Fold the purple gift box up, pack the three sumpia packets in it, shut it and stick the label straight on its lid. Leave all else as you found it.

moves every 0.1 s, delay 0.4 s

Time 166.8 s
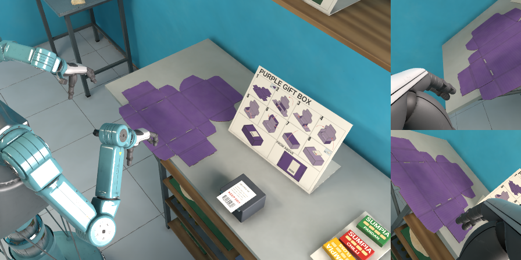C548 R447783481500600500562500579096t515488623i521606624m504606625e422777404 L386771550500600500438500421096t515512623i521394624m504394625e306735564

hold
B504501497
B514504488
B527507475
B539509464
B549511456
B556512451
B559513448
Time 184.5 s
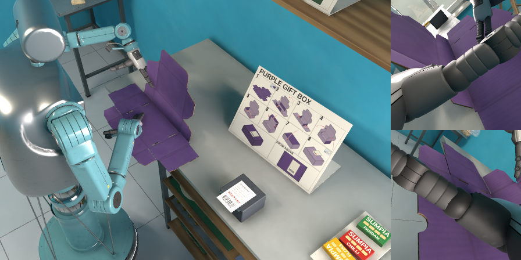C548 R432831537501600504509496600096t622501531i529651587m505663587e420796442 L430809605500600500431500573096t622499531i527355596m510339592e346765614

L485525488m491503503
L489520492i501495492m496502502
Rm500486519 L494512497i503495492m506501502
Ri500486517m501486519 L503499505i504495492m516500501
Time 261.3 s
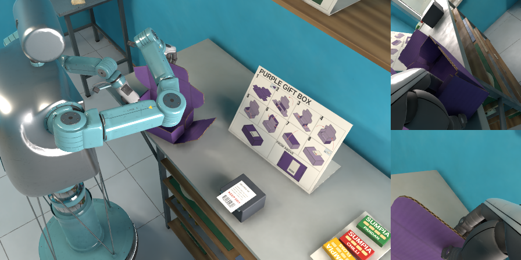C548 R467763570500600499562500579000t518539623i522550624m506552625e475732483 L429817567510598515418499558005t516454621i521435624m505432623e340778601

R500504503500496501500t504512496i499495498m499494497 L503499498499498500500t503474486
R501498505500490501500t500499500i500501500m500501500 L505498497499496500500t503473485i500521492m500503499
R501497505500491501500 L504498497500496499500
R501497502t501499500i500501500m501501500 L502498499t503472484i499524491m500505499
Rt501499500i500502500m501502500
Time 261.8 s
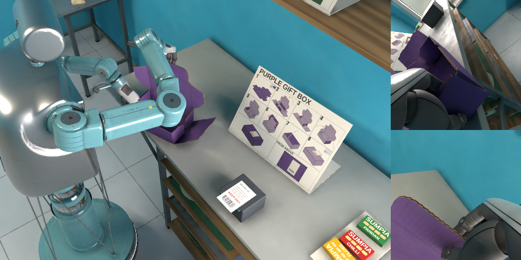C548 R467762570500600499560500580000t517538623i523550624m506552625e475732483 L429817566509599514418500557004t516453622i520435625m505434623e340779601

Rt501497500i500504500m501504500 Lt503470482i499525490m500507498
R501485501t499490500i501513500m500512500 Lt504470482i500527489
R500464500i499513501m498512500
R499453499500499499500t498493501e500471505
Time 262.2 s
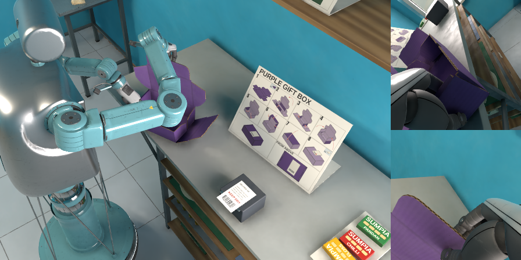C548 R467761571499600499553501585002t517536624i523553625m506554626e475732483 L430817566510598514416501554003t516453622i520435625m505434623e340780600

R497455497500498499500 L499500500500500501500
R492467490501495499500i499501500 L500500500
R486483481503490499500t499500500
R481497474504486499500 L502501504500503500500
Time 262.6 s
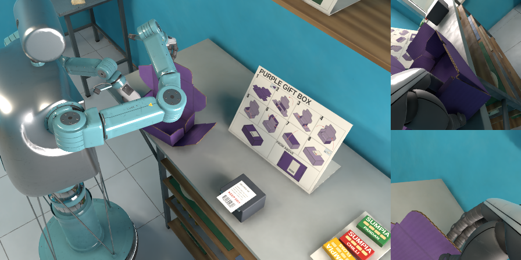C548 R467752571500600500553501585022t517528624i523565625m506565626e475728484 L430817566510598514416501554003t515453622i521436625m505434624e341780600

R478505472504484499500 L506501511500507500500i499525489m500508496
R481513482503483498500 L508500516500509500500
R486520496501482498500 L508500517500510500500
R492527510499482498500 L508500517500510500500
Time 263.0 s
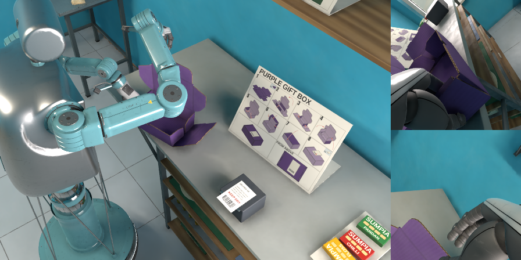C548 R463740566501600503544497590026t515526624i521567626m505567626e477721481 L430817566510599514416500554003t515453622i521436625m505434624e341780600

R496531521499482498500 L508500517501509500500
R498532526499482498500 L508500517501509500500
R499533527499482498500 L508500517500510500500
R499533527499483497500 L508500516500510500500
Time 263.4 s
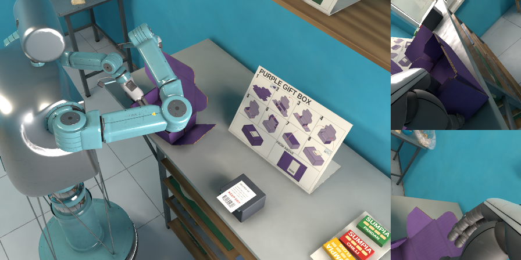C548 R456746560503600507520493598026t515526624i521567626m505567626e480727473 L434817572512599512424501565003t512453622i516436625m504434623e343776604

R499533527499483497500 L508500516500509500500
R499533527499483497500 L508500516500509500500
R499535526499484498500 L508500516501510500500
R498537524500488498500e486510519 L505500511501507500500
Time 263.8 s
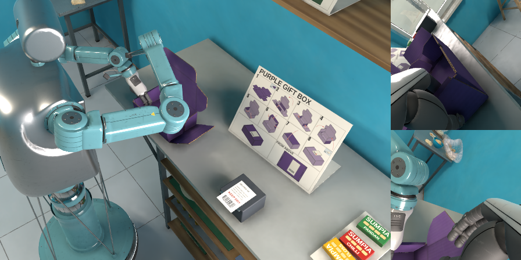C548 R455760571505600506493495600026t515526624i521567626m505567626e477735478 L437817579513599511435500576003t512453622i516435625m504434623e347772608

R498541523500492499500 L502500505
R498544522500496499500 L499502502501501501500t508469482i504526489m500507498
R497546521 L498505503502500502500
R498533514e487509512 L498505503
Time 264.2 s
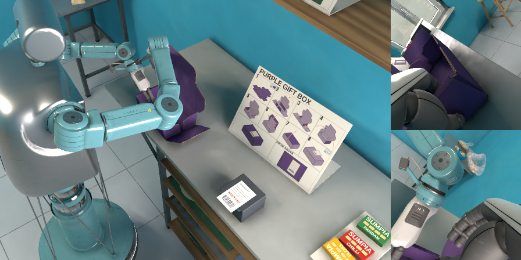C548 R454775583507600505469497595026t515526624i521567626m505567626e471740487 L440817586515598509446500584003t512453622i516435625m504434623e352770609

R500514506e496501505
hold
hold
hold
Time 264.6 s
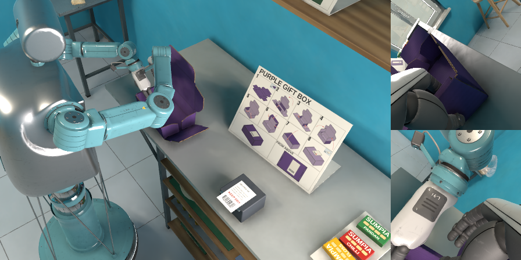C548 R453793591507600505464498593026t515526624i521567626m505567626e463746495 L440817587513599510447498585003t513453622i516435625m504434623e353769609

hold
hold
R500499500
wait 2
R500502500t500501500i500498500m499498500
R500504500t500505500i500494500m499494500e501497500 L499504501t506475486i504523491m500505498
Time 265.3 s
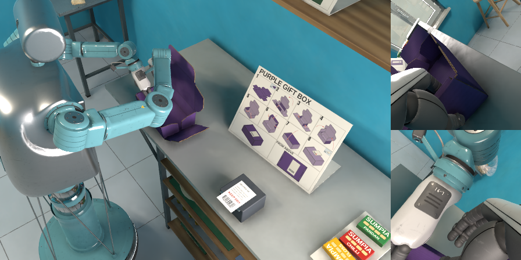C548 R453795592508600505464498593026t515526624i521567626m505567626e462746497 L440817587513599510447498585003t513453622i516435625m504434623e353769609

R501505500e501496500 L499505501t505480490i504519493m500503499
R501505501t500505500i500494500m500494500e501496501 Lt504484493i503516495m500502500
R500506501t500504500i500494500m500494500e501497501 L497506500t502487494i500512496m500501500
R500505501t500504500i500494500m500494500e500497501 L497507499t501488495i500511497
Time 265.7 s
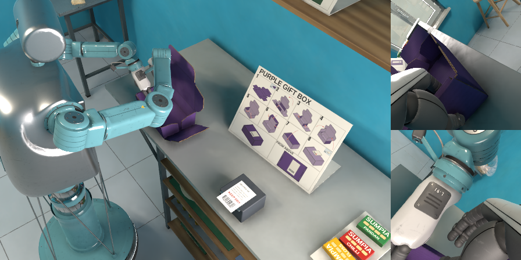C548 R453795592508600505464498593024t515527624i521566626m504566626e462746497 L440817587513599510447498585003t513453622i517435625m504434623e353769609

R501505501t500504500i500494500m500494500e500497501 Lt501490496i499510497m499500500
R501504501t500504500i500494500m500494500e500498501 Lt501491497
R501503500t500505500i500495499m500495499e500499500 Lt501492497i499509498
Rt500505500i500496499e500499500 Li500509498m501500500
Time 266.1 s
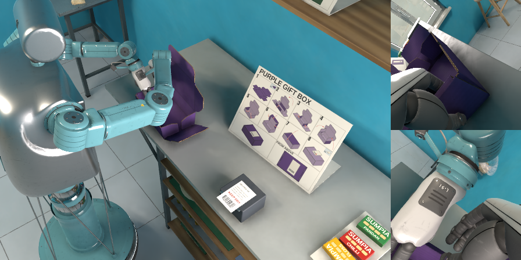C548 R453797592508600505465498593012t515532624i521559626m504559626e462745497 L440817588514598511446499584004t515453622i522435625m504434624e353769609

Rt500505500
Ri499500500 L498506500t502492497
R500501501t500507497i499495498m501497499 Lt502493497i500508498
R499502501t502519492i499486494m501493497
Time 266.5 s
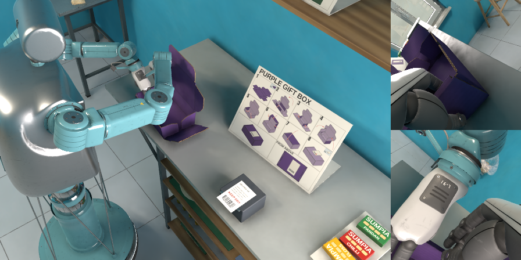C548 R454799593508600506464498593000t515537624i521552626m504552626e462744497 L440818588514598511446499584005t515454623i521435625m503433624e353769609

R498504501t503523489i499483492m501492496
R498505500t502514494i498489495m500496498
R499505500t501505498i498496499m499500500
R500504501t501500500i501499500m499502501
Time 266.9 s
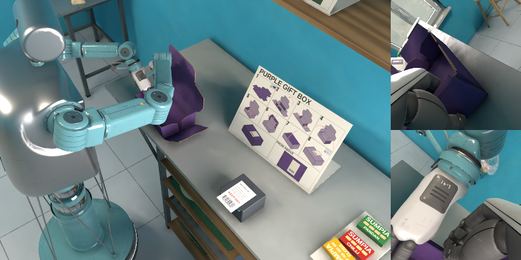C548 R454799592508600505465498593000t515541624i521551625m504550625e462744497 L440818588514598511446498584005t514454623i522434625m504433624e353769609

R500505501
R500505500t500500499
R501506498498500500500
R501508497497500499500
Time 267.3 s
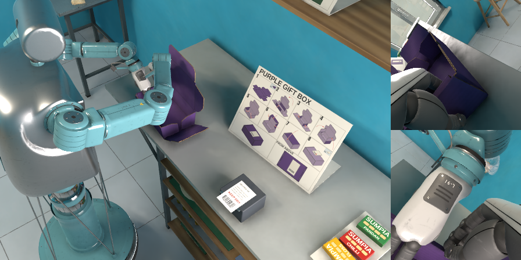C548 R453801592508600505465498593000t514543623i521551625m504548624e462745497 L440818588514598511446498584006t514454622i522434625m504433624e353769609

R501509497496500499500i500498499m501500501
R502511495496500499500
R502513494495500499500t500502500m500501501 L498504500
R503515493495500499500i499497499
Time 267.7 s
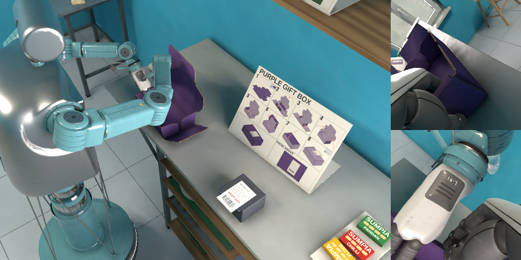C548 R453802593508600505465498593000t514541623i522551626m504548624e461745498 L440818588514598511446498584006t514454622i522434625m504433624e353769609

R503516492495500499500i499496499
Lt503494498i499509498
R504517492496500499500
Ri500495498
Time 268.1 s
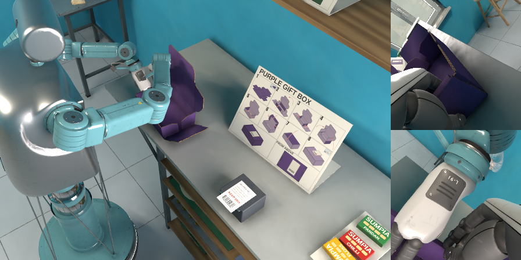C548 R453802592509600502464501593000t515541623i522552626m505547623e460744499 L440818588514598511446498584006t514454622i522434625m504432624e353769609

hold
Ri499494498
Ri499494498
R503515493
R503503496501500501500t500502499
R502492499505500502500
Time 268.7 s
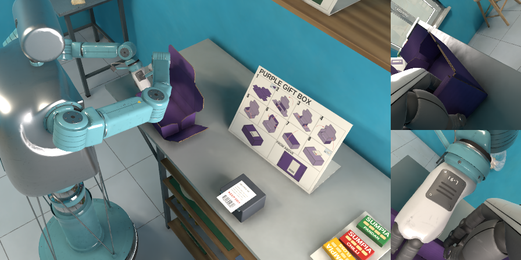C548 R453802592510600500464503593000t515541623i521553626m504547624e460744500 L440818588514598511446498584006t515454623i522434626m504432624e353769609

R501491501505500501500t499502500
R499496502i500496499
R500502501 Lt502492497
R500504500t500503499
R500505500
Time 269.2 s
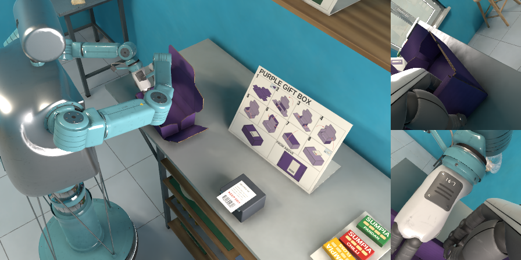C548 R453800592508600505464498593000t515541623i521551625m504549624e462745497 L440818587513599511446498584006t515454623i522435626m504433624e353769609

R500505500
R500506500
R501506499499500500500
R501507498497500499500
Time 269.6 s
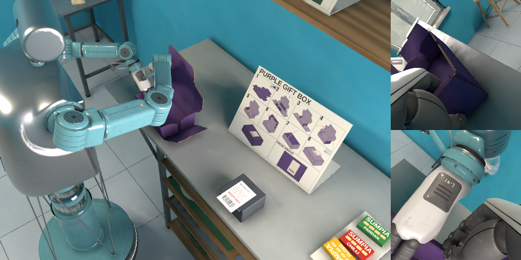C548 R453801592508600506464498593000t514541624i522550626m504549625e462745497 L440818588513599511446498584006t515454623i522435626m504433624e353769609

R502510496496500499500
R502512495495500499500
R503514494495500499500
R503516493495500498500
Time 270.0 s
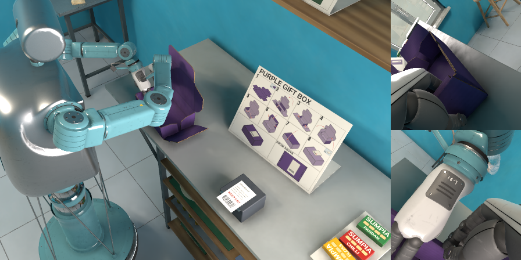C548 R453802592508600505464499593000t514541624i522550626m504548624e461746498 L440818588513599511446498584006t515454623i522435626m504432624e353769609

R503518492495500498500
Rm500499500
Lt503492497i499510497
R503518492496500499500
